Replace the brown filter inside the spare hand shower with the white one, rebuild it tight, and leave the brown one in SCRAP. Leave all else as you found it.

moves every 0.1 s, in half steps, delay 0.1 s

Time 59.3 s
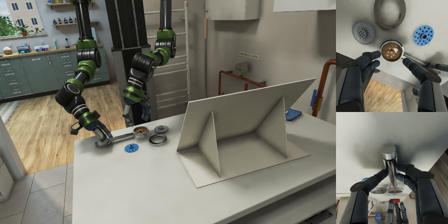C525 R431614435544588517464500593016t500483645i512518646m488514645e397546526 L463600447502600502428503431045t500531646i512470647m488468647e497544542

Rt500516493i500483493m500490496 Lt500487500i500513500m500513500
Rt500518492i500482492m500488495 Lt500494500i500508500m500513500
Rt500512495i500486494m500492497 Lt500494500i500506500m500507500
Rt500512496m500493498 Lt500498499i500502499m500502499
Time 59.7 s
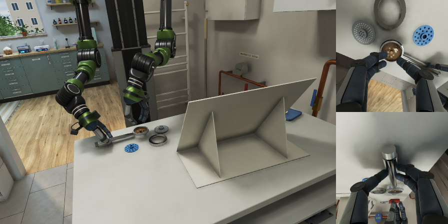C525 R431614435544588517464500593015t500483645i512517646m488514645e397546526 L463600447502600502428503431018t500518646i512483647m488483647e497544542

Lt500494498i500504498m500503498
Lt500499500i500501500m500501500
Lt500497500i500502500m500503500
Lt500495498i500504499m500505499
Lt500501500i500501500m500501500
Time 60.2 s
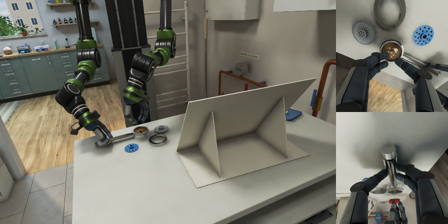C525 R431614435544588517464500593016t500483645i512517646m488514645e397546526 L463600447502600502428503431012t500514645i512486646m488485647e497544542

Li500499501
Li500498501
hold
hold
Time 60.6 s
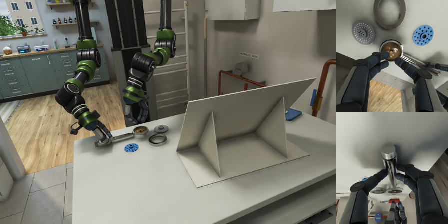C525 R431614435544588517464500593016t500483645i512517646m488514645e397546526 L463600447502600502428503431011t500515645i512486647m488487646e497544542

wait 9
L502518501
L502538501
L502552501
L500554500
L500544500
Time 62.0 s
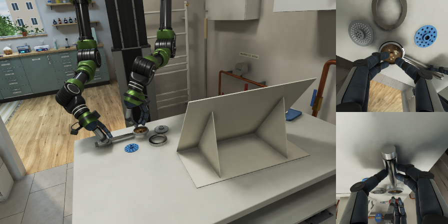C525 R431614435544588517464500593016t500483645i512517646m488514645e397546526 L463605447502600502428503431011t500515645i512486647m488487646e497543542

L499530502
L501516502
hold
hold
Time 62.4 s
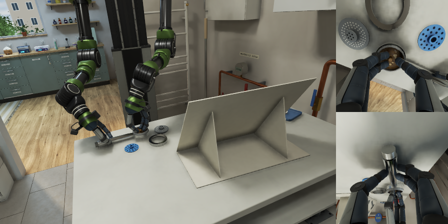C525 R431614435544588517464500593016t500483645i512517646m488514645e397546526 L463611447502600502428503431011t500515645i512486647m488487646e497543541

Lt500497500i500504500m500504500
Lt500496500i500505500
Li500505500m500505500
Lt500496501i500505500m500505500
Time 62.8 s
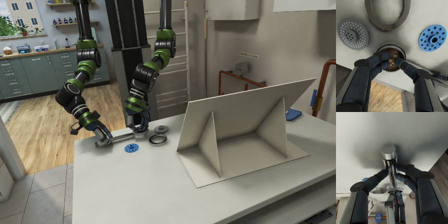C525 R431614435544588517464500593016t500483645i512517646m488514645e397546526 L463611447502600502428503431005t500512645i512489647m488490647e497543541

Lt500496501i500505500m500505500
Lt500495500i500505500m500505500
Lt500499499i500501499m500501499
hold
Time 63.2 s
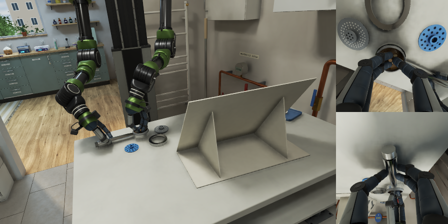C525 R431614435544588517464500593016t500483645i512517646m488514645e397546526 L463611447502600502428503431000t500509646i512494647m488494647e497543541

hold
hold
Lt500499500
Li500501500m500501500
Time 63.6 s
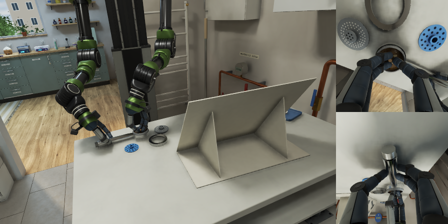C525 R431614435544588517464500593016t500483645i512517646m488514645e397546526 L463611447502600502428503431000t500509645i512493646m488493646e497543541

hold
hold
hold
L499492502
L501482502
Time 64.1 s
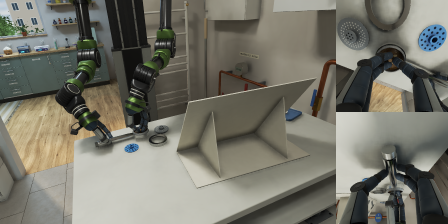C525 R431614435544588517464500593016t500483645i512517646m488514645e397546526 L463611447502600502428503431000t500509645i512493646m488493646e497543541

L501456502
L507434504500498500500
L535432514496496499500
L569448528493494496500
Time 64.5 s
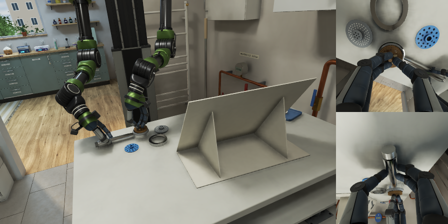C525 R431614435544588517464500593016t500483645i512517646m488514645e397546526 L464605447502600501428502431000t500509645i512493646m488493646e497543542

L601470541490494493500
Rt500515494i500485494m500491496 L619486548488492492500
Rt500513495i500486495m500492497 L628494553486492490500
L630496554486492490500
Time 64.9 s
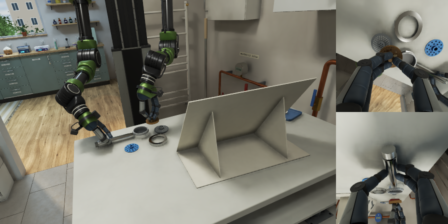C525 R431614435544588517464500593016t500483645i512517646m488514645e397546526 L482600454506600495431500427000t500509645i512493646m488493646e502547555

L630496554486492490500
L631498552486490490500
L631498552486490490500
L631498552487490488500
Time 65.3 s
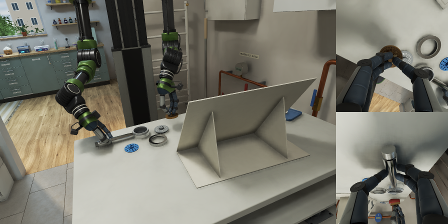C525 R431614435544588517464500593016t500483645i512517646m488514645e397546526 L501599461510599488434498425000t500509645i512493646m488493646e504548566

L630498553487492488500
L632498554485492487500
L632498554484490489500
L630498554486490490500
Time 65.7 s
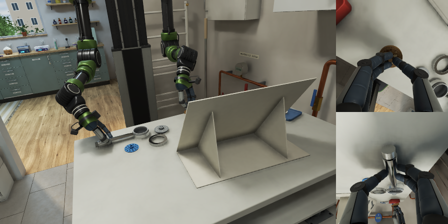C525 R431614435544588517464500593016t500483645i512517646m488514645e397546526 L522599469516597481438495422000t500509645i512493646m488493646e503548576

L631498552486490490500
L631498552487490488500
L631498552487490488500
L630498554487490488500
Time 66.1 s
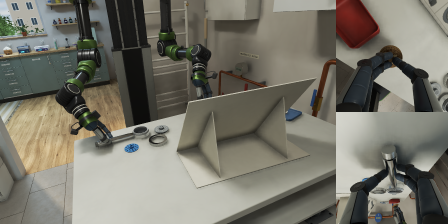C525 R431614435544588517464500593016t500483645i512517646m488514645e397546526 L543599477522594475442492419000t500509645i512493646m488493646e499547580

L630498554486492490500
L627498550486492490500
L608498543488492490500
L580500533491494493500
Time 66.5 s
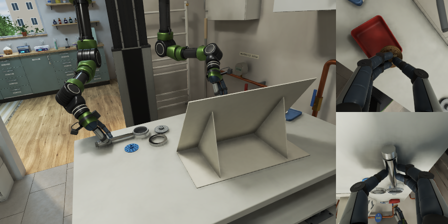C525 R431614435544588517464500593016t500483645i512517646m488514645e397546526 L564598484528591468445488417000t500509645i512493646m488493646e497547578

L548498520495496495500
L524498511
hold
hold
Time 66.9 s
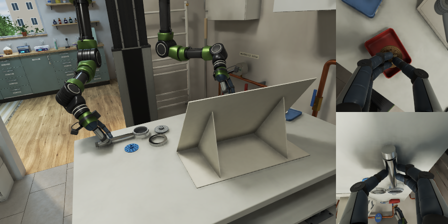C525 R431614435544588517464500593016t500483645i512517646m488514645e397546526 L572598487531589466446487417000t500509645i512493646m488493646e497548576

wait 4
L498500501
hold
L498500501
hold
hold
